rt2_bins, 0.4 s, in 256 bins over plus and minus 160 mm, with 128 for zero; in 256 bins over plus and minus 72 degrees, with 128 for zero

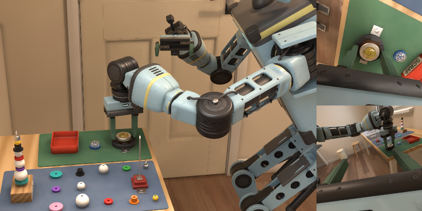R 416 -90 184, 12 99 -7, 99 -12 -6, 110. L 589 247 35, -1 1 -100, 96 28 -1, 54. Camera 562 1608 758, -5 -91 -42, -100 4 3

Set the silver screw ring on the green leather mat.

0 128 128 128 128 128 128 0 128 128 128 127 128 52 130
